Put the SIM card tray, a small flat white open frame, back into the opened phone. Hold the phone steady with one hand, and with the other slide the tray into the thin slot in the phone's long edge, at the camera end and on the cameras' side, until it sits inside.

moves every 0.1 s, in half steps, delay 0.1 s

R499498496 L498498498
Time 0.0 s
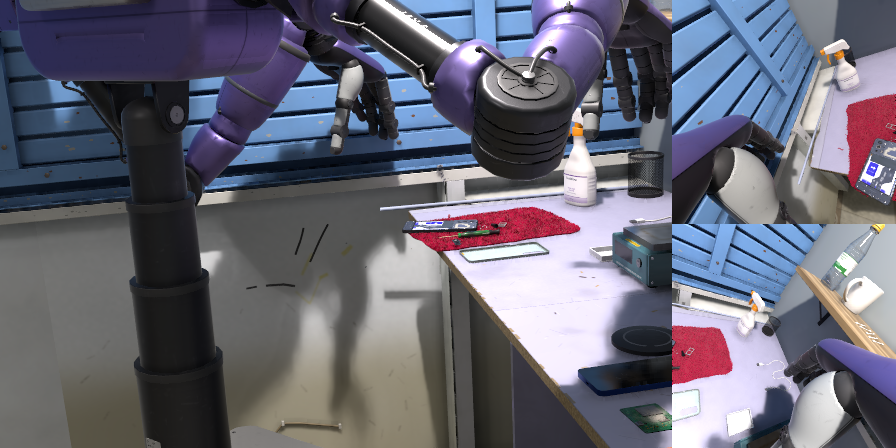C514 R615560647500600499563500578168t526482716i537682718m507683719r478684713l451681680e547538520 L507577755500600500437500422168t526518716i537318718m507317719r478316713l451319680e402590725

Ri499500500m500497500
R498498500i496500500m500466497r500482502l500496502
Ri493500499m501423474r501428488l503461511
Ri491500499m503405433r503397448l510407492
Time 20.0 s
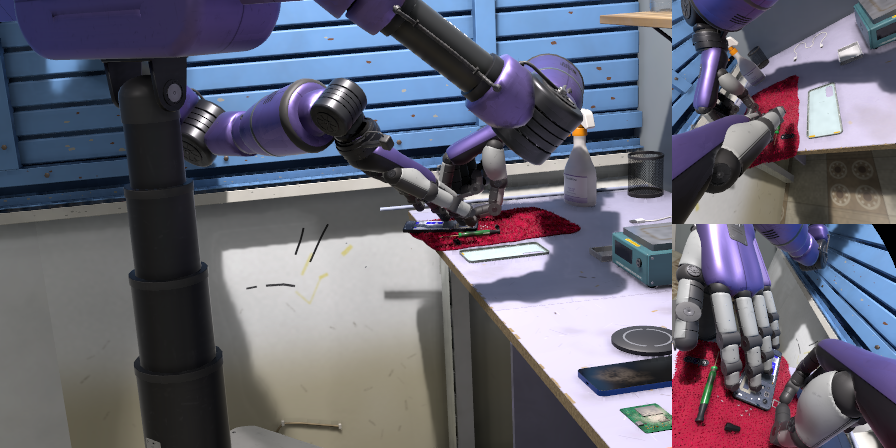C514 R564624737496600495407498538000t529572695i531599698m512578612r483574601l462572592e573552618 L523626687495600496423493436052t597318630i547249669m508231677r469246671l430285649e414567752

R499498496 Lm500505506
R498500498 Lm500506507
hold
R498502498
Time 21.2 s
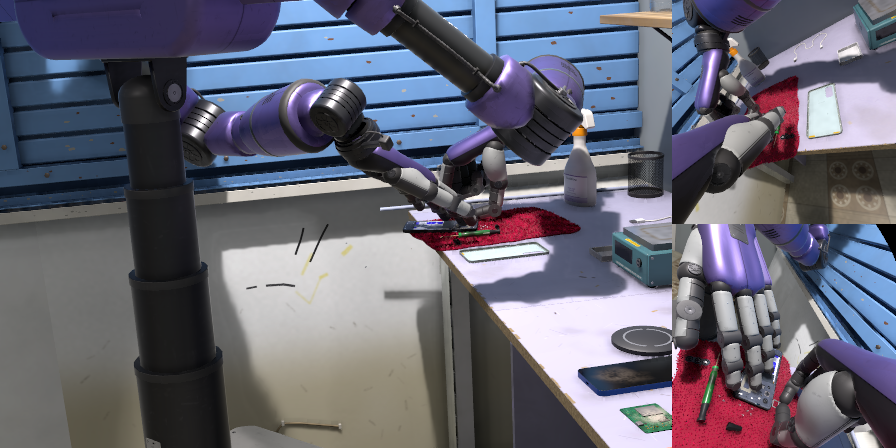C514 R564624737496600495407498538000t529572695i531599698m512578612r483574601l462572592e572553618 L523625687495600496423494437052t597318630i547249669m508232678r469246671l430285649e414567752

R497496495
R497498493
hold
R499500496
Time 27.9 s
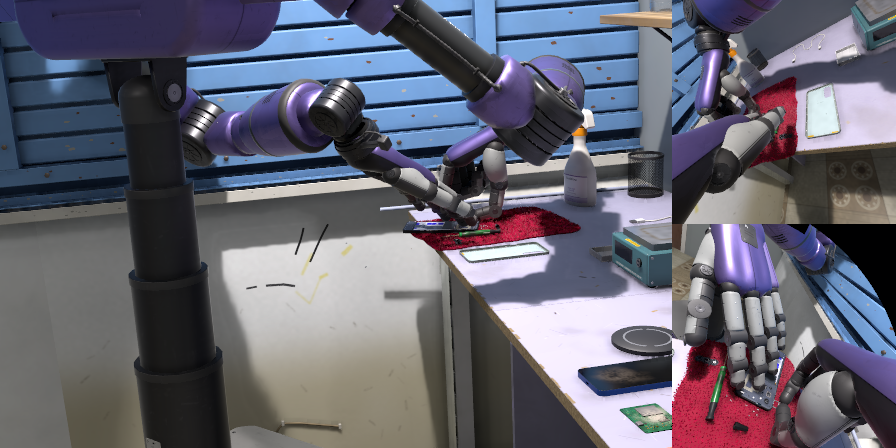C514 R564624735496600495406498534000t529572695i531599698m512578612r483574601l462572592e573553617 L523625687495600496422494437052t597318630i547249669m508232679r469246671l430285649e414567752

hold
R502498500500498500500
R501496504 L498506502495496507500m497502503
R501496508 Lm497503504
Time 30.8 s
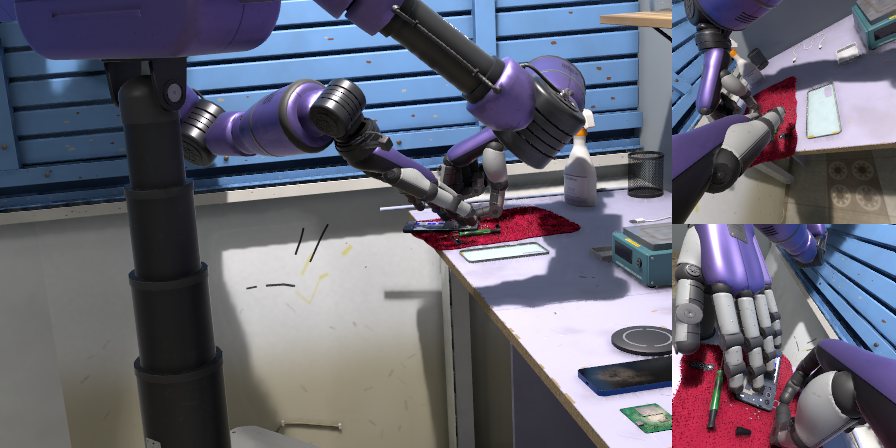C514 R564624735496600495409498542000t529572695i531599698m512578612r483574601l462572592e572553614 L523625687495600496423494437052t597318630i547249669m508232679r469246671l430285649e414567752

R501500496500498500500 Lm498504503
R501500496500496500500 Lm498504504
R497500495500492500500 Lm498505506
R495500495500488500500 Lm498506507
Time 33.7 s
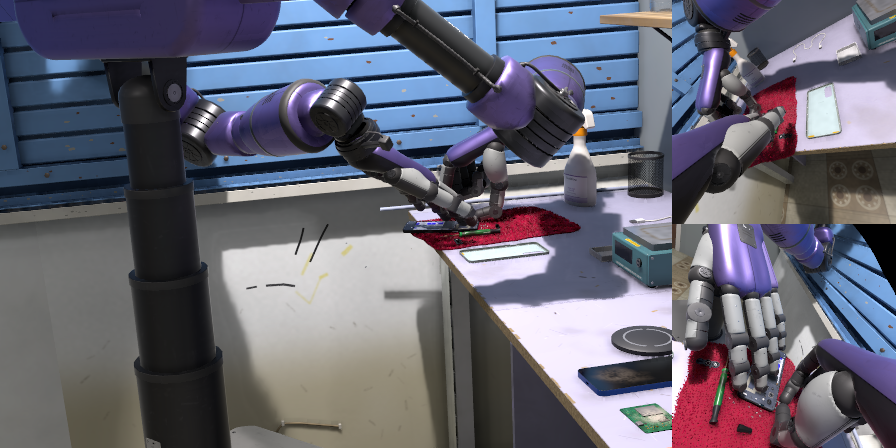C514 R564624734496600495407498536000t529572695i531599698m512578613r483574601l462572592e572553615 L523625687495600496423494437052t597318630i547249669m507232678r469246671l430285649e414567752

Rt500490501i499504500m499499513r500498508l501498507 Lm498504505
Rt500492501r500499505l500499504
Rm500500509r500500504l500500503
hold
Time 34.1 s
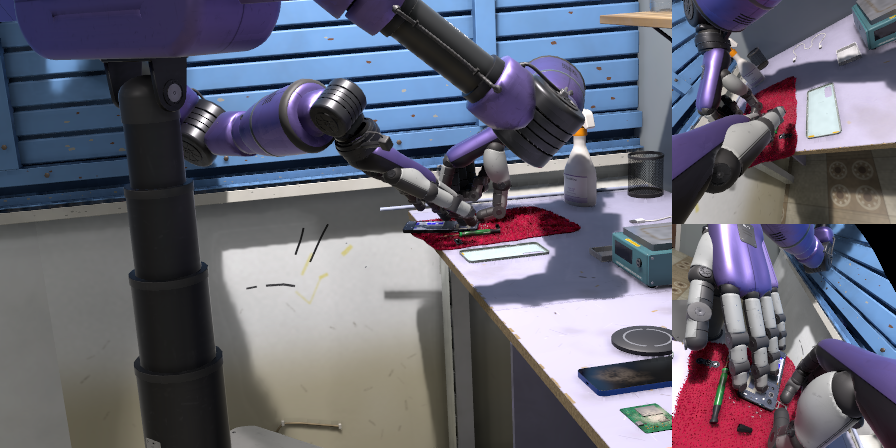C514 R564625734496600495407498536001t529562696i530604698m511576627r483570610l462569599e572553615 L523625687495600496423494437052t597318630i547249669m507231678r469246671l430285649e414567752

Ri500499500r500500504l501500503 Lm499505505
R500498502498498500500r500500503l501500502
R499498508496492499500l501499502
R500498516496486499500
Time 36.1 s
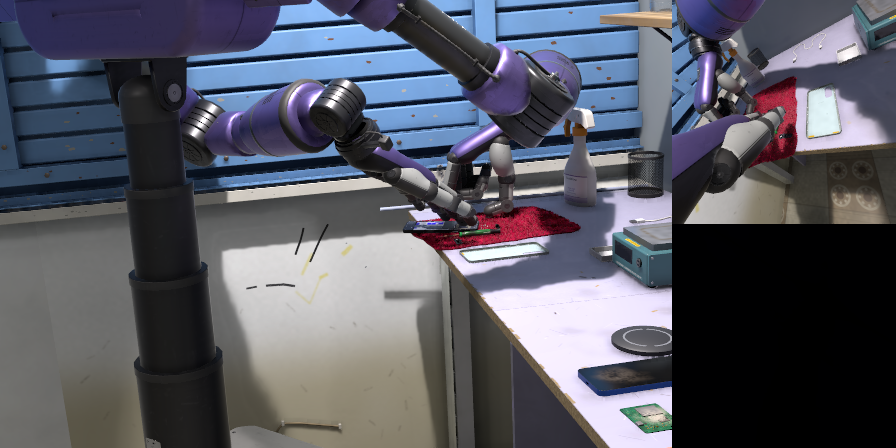C514 R568624740498599488402501519001t529562696i532603698m510576630r483570616l463568604e574547634 L523625687495600496423494437052t597318630i547249669m508231679r469246671l430285649e414567752

Re521464521 Lm498503503
Re521462521
Re520462519 Lm498504505
Re517464521 Lm497503503
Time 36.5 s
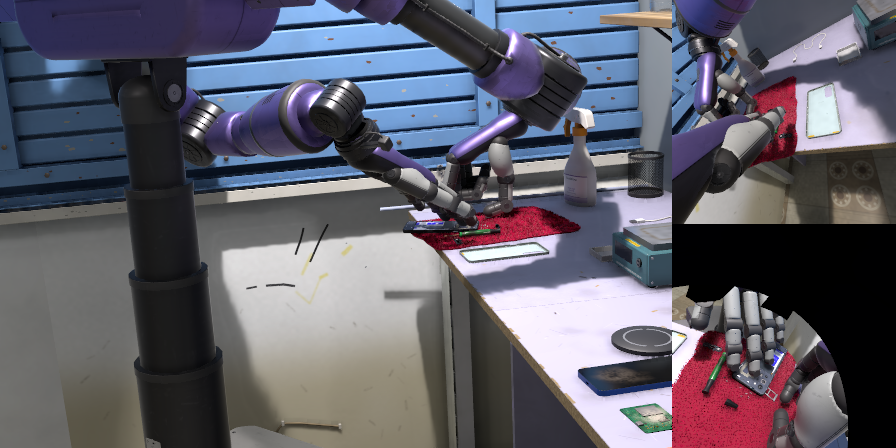C514 R568624740499599487402502518001t529562696i532603698m510576630r483570616l463568604e580539634 L523626687495600496423494437052t597318630i547249669m508231678r469246671l430285649e414567752

Ri499500500m501500500e517464523 Lm498505505
Re511474524 Lm498512511
R502498498 Lm498503501
hold
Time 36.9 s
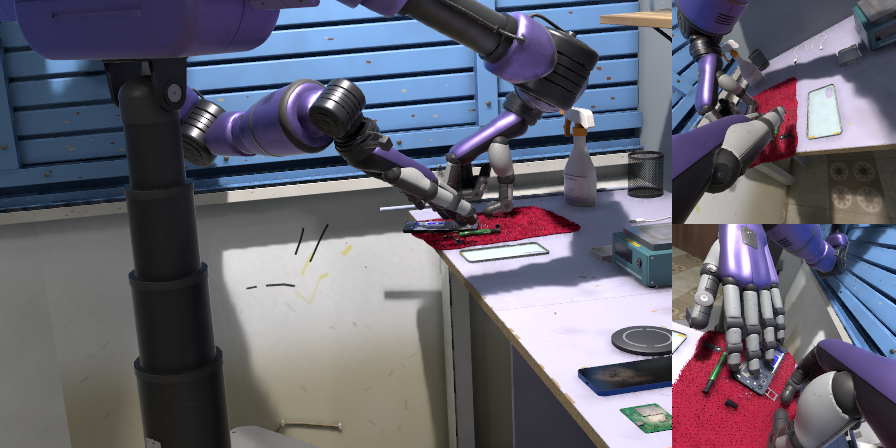C514 R569624740499599487402501519001t529562696i531603699m511576630r483570616l463568604e584533633 L523625687496600497423495437051t597318630i547249669m507233680r469246671l430285649e414567752

Lm498502501
Lm498505505
Lm498504504
hold
R498498498 Lm498503504
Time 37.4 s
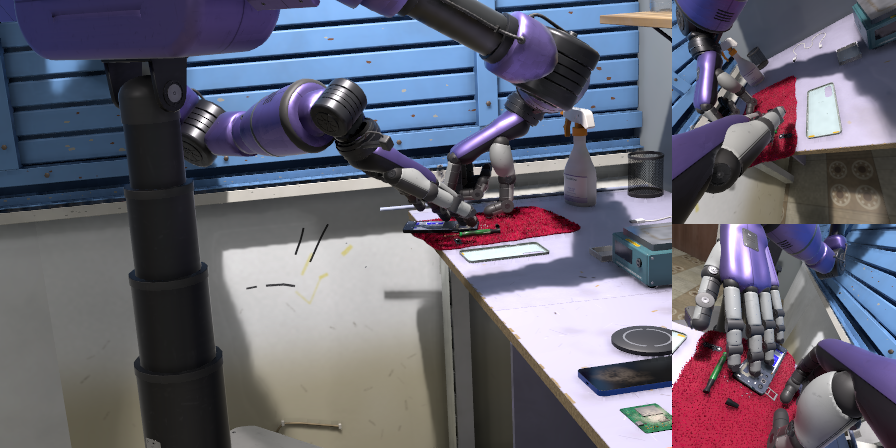C514 R569624740498599488402501519001t529562696i531603699m511576630r483570616l463568604e584533633 L523626687495600496423493437052t597318630i547249669m507231676r469246671l430285649e414567752

Lm498503504
R499498496500498500500
R499498494 Lm498506507
R497498493498500500500 Lm498507508
R495498495
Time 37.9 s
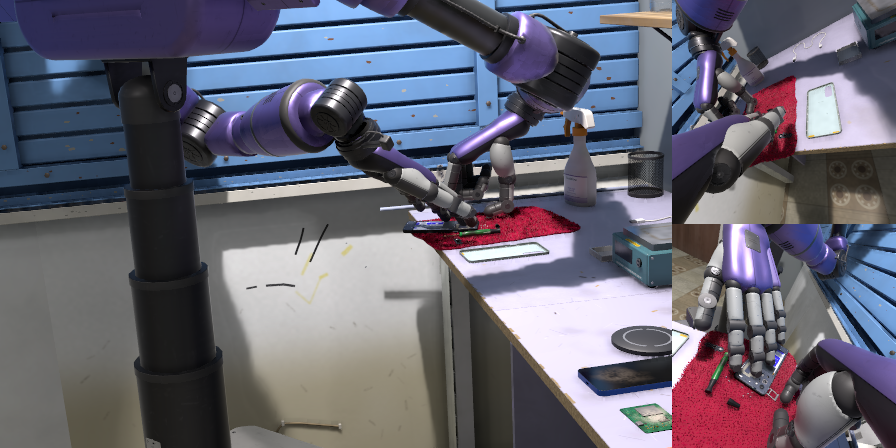C514 R568624739498599487402501518001t529562696i531603699m511576630r483570616l463568604e584533633 L523626687495600496423493437052t597318630i547249669m507231677r469246671l430285649e414567752

R493498495498500502500 Lm498507508
R493500495496500501500
R495500493
R495498491496500499500
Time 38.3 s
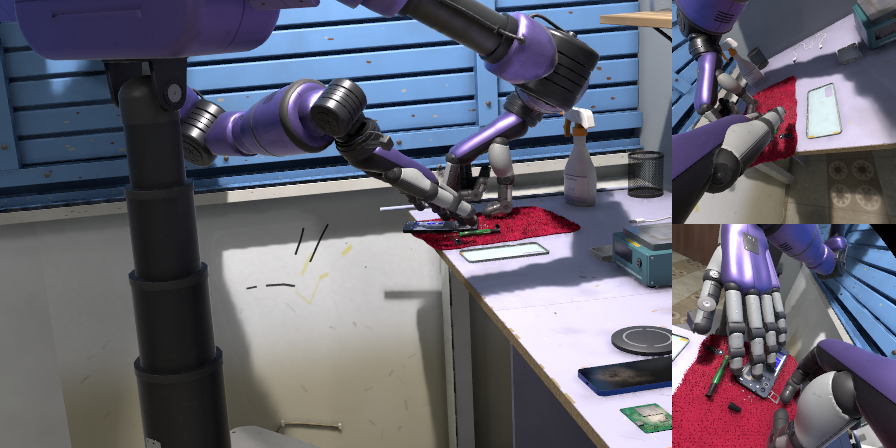C514 R567624738498599485402500518001t529562696i531603699m511576630r483570616l463568604e584534633 L523625687495600496423494437052t597318630i547249669m507232678r469246671l430285649e414567752

R497498490496500501500
R497498492496500501500i500499499
R497498492496500501500 Lm499506507
R497498490496500501500
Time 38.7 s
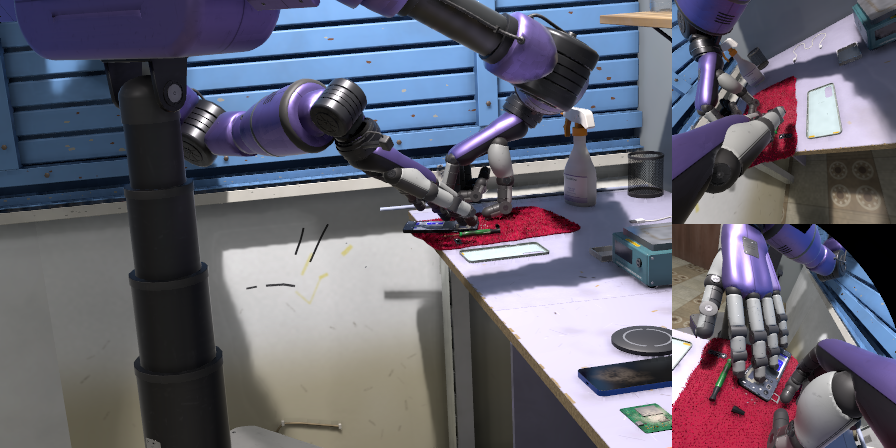C514 R567624736497598482402500518001t529562696i531603698m511576630r483570616l463568604e584534634 L523625687495600496423494437052t597318630i547249669m507232678r469246671l430285649e414567752

R499498490496500499500
R499498490
R497498492
R497498493
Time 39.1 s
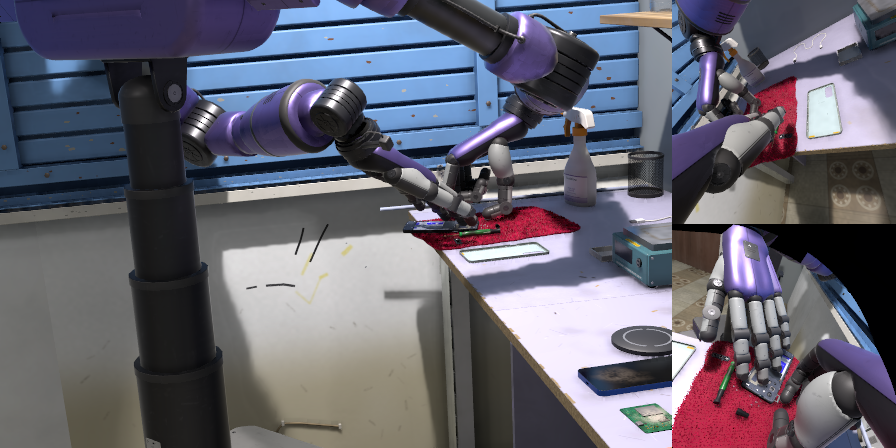C514 R567624734497598480402501518001t529562696i531603698m511576630r483570616l463568604e584533633 L523625687495600496423494437052t597318630i547249669m508232678r469246671l430285649e414567752

R497498493
hold
hold
hold
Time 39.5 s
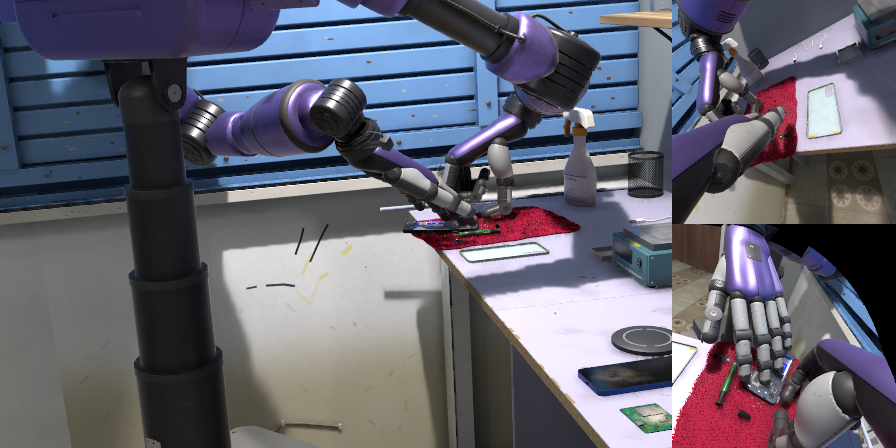C514 R566624733497598480402501518001t529562696i531603698m511576630r483570616l463568604e584533632 L523625687495600496423494437052t597318630i547249669m508232678r469246671l430285649e414567752

R498500498
R499500496
R499498496 Lm498505507
hold
hold
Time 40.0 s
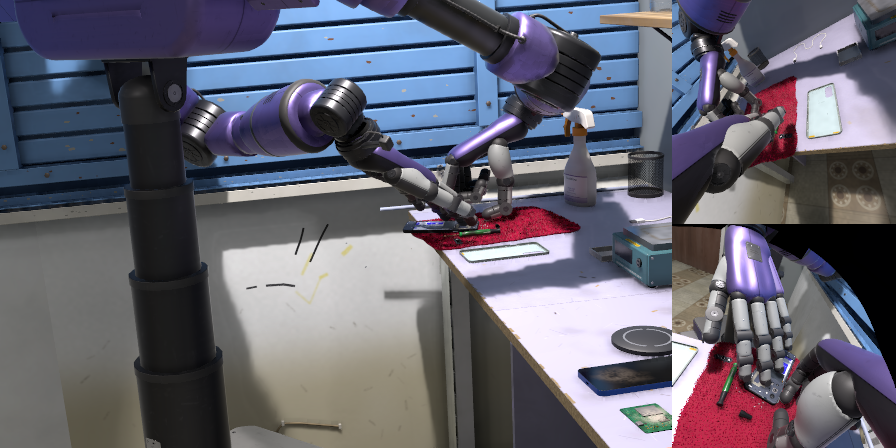C514 R566624733497598480402501518001t529562696i531603698m511576630r483570616l463568604e584534632 L523625687495600496423494437052t597318630i547249669m508231679r469246671l430285649e414567752

Lm498505505
Lm498504504
R498498498 Lm498503503
Lm498504504
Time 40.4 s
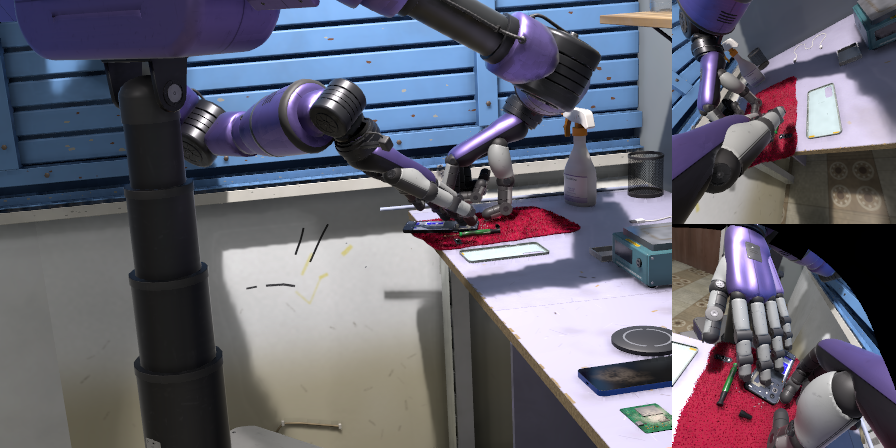C514 R566624733497598480402501518001t529562696i531603698m511576630r483570616l463568604e584534632 L523625687495600496423494437052t597318630i547249669m508231678r469246671l430285649e414567752

Rm499501500
R498500498
Lm498506506
hold
hold
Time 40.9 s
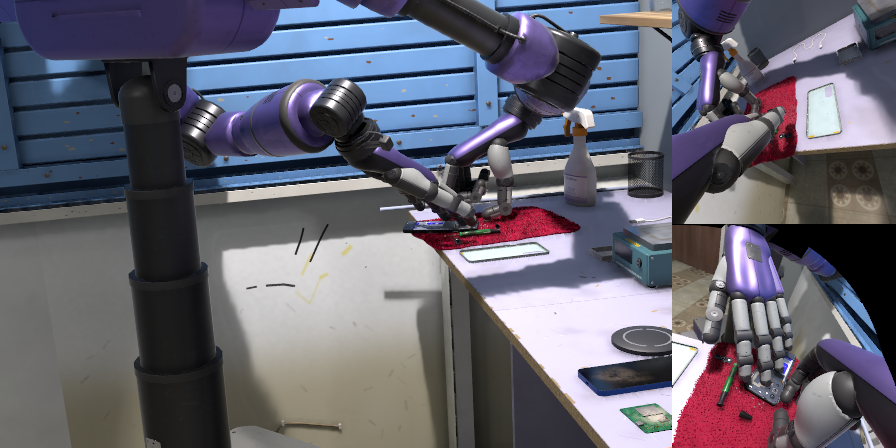C514 R566624733497598480402501518001t529562696i531603698m511576630r483570616l463568604e584534631 L523625687495600496423494437052t597318630i547249669m508231678r469246671l430285649e414567752

R499498496m499500501
Ri501500501
R499498496
Rm499500500
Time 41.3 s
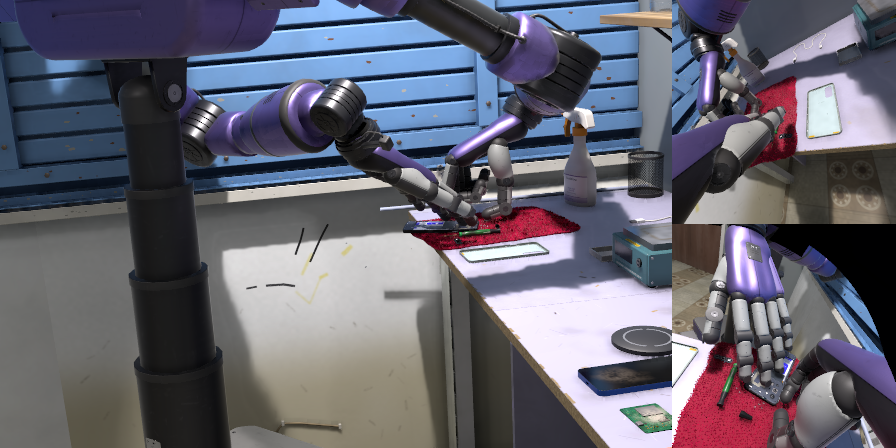C514 R566624733497598480402501518001t529562696i532603699m510576630r483570616l463568604e584534631 L523625687495600496423494437052t597318630i547249669m508232678r469246671l430285649e414567752

hold
Rm499500500
Rm499500500
R499500504 L496502499
R502498514i500500499m498500500 L496498499
R505488519504500499500i501500499 L496480499m498504506
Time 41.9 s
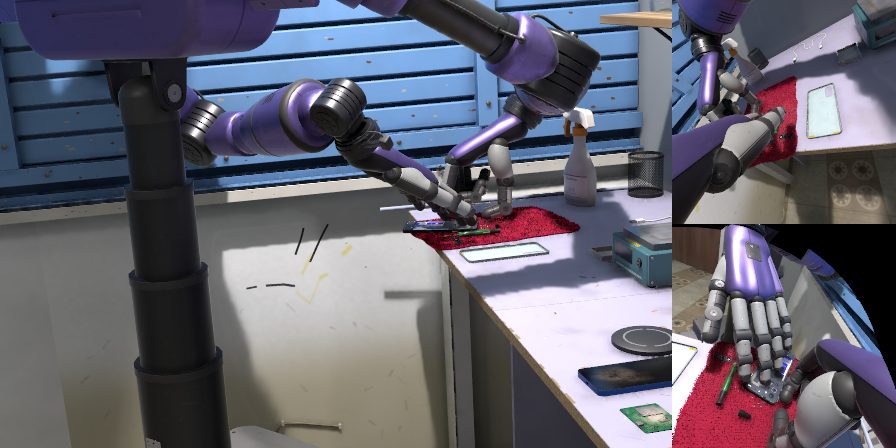C514 R567624734497598480402500518001t529562696i532603698m509576630r483570616l463568604e584534633 L523625687495600496423493437051t597318630i547249669m507232679r469246671l430285649e414567752

R505474521508500497500i502500500 L496460499
R510458518508500497500m499500500 L489450492m499502503e513484508
R514448518508500499500m499500500 L482448483m501498496
R517440521506500499500 L473452476m502496495
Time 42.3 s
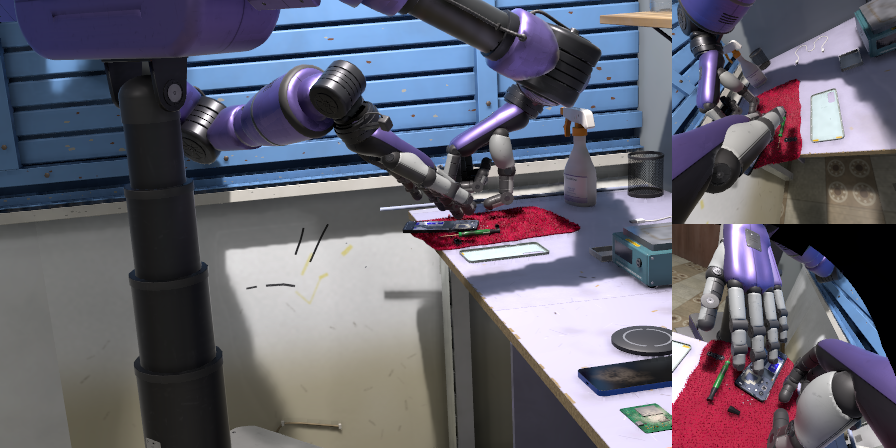C514 R569616739498599486402501518001t529562696i535603698m507576630r483570616l463568604e585531633 L521615686493600493424491436050t597318630i547249669m506236684r469246671l430285649e416565752

R516436518504500501500e504472539 L466458471m502496495
R512444516502500500500 L468468471
R510458512502500498500 L475478478
R503480505 L486490486
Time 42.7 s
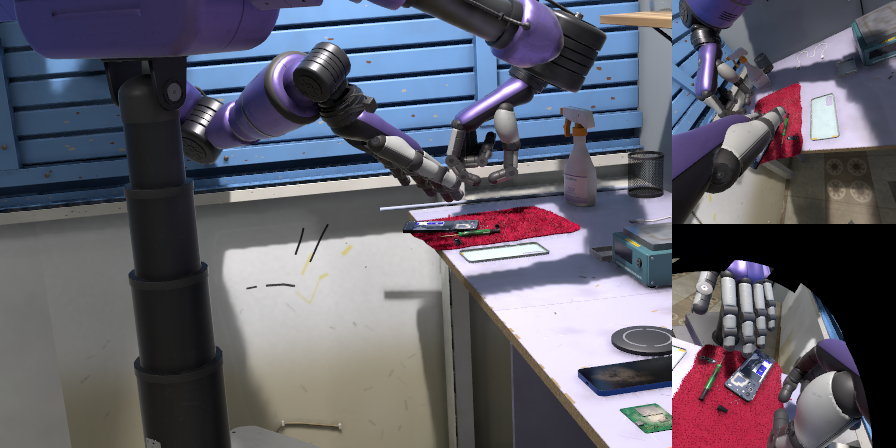C514 R572605743498599488402501518001t529562696i535603698m507576630r483570616l463568604e587525635 L514608681494600494424491436052t597318630i547249669m508232679r469246671l430285649e416565750

L495496493
R498500498
hold
R498498498
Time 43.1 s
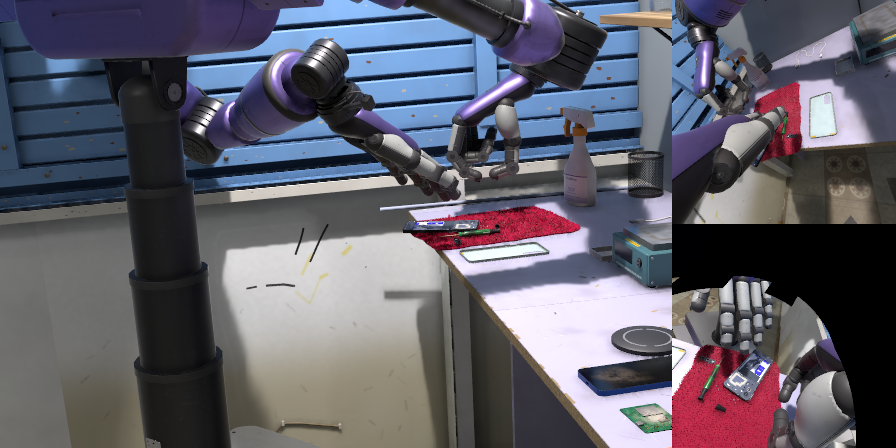C514 R573604744498599488402501518001t529562696i535603698m507576630r483570616l463568604e588525635 L514608680492599494424490436052t597318630i547249669m508232679r469246671l430285649e417565749

Rm499500500
hold
R496498497
hold
R498498498
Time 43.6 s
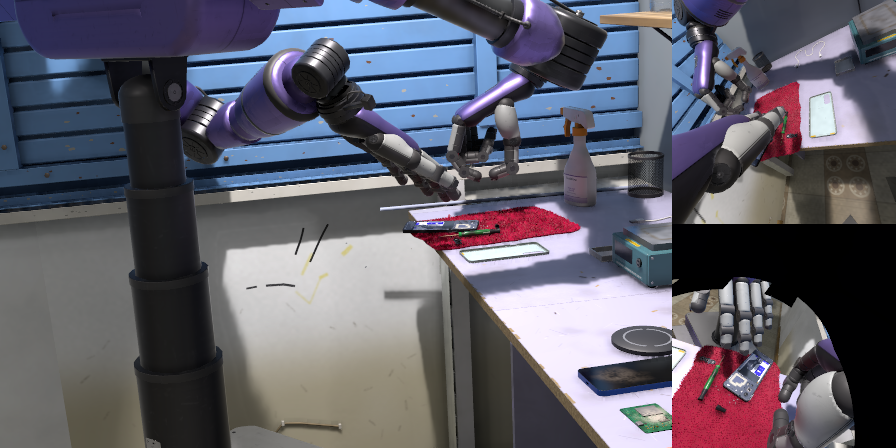C514 R573604743499599488402501518001t529562696i535603698m506576630r483570616l463568604e588525635 L514608680492599494424490436052t597318630i547249669m508232679r469246671l430285649e417565749

Ri501500500m499500500
hold
hold
hold
hold
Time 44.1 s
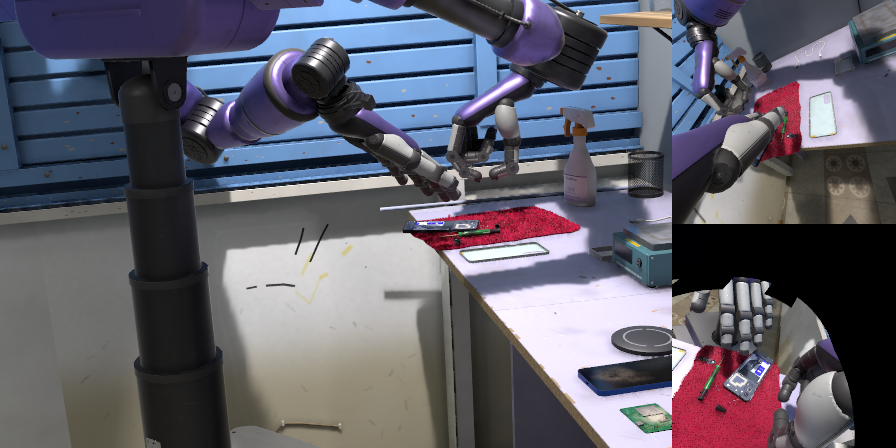C514 R573604743498599488402501518001t529562696i536603698m505576630r483570616l463568604e588525635 L514608680492599494424490436052t597318630i547249669m508232679r469246671l430285649e417565749

hold
hold
hold
hold
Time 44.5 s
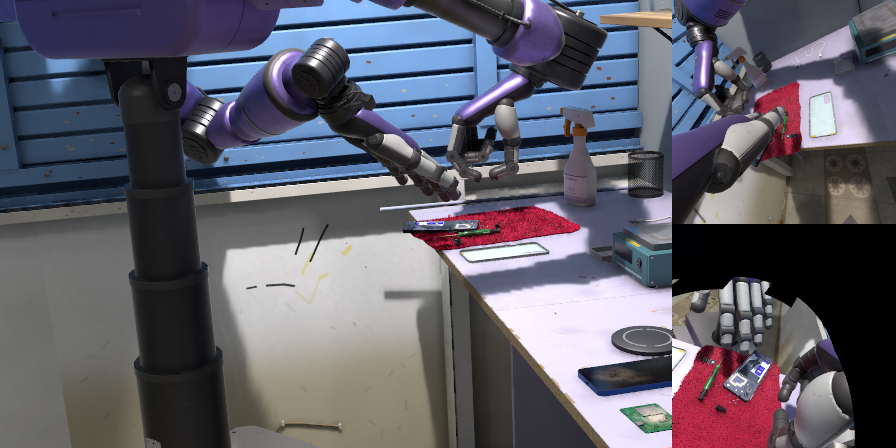C514 R573604743499599488402501518001t529562696i536603698m505576630r483570616l463568604e588525635 L514608680492599494424490436052t597318630i547249669m508232679r469246671l430285649e417565749

hold
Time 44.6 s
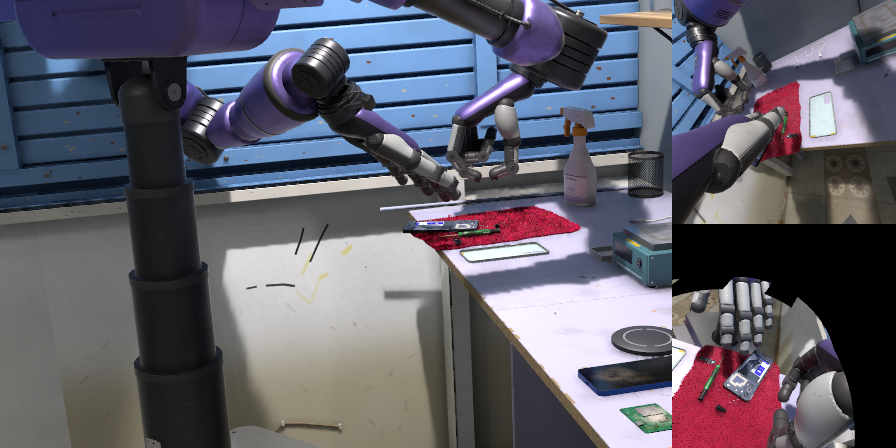C514 R573604743499599488402501518001t529562696i536603698m505576630r483570616l463568604e588525635 L514608680492599494424490436052t597318630i547249669m508232679r469246671l430285649e417565749

hold
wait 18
Rm499500500
done
